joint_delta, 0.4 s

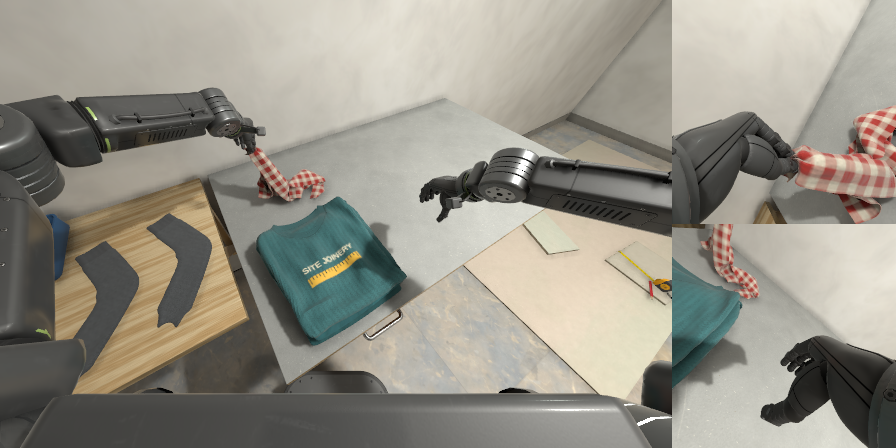R joints 109 67 -119 119 64 -47 46, 505 -240 972, 0 0 -100, 95 31 0, 56, tips 12 5 104, 17 74 105, 3 73 105, -10 73 103, -23 75 92. L joints 107 36 -121 76 65 -44 60, 705 244 1014, 17 8 -98, -98 -4 -17, 0, tips 13 -30 105, 18 -42 105, 5 -41 106, -11 -38 102, -23 -40 91. Torso joints 726. Base. Head 0 52. Camera 129 0 1389, 61 0 -79, 0 -100 0

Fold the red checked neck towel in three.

R499500499500498501501501t500500500i500500500r500500500l501500500 L568490504537489451519500t505463479i498520489m500511494r500499500l500500500 T501
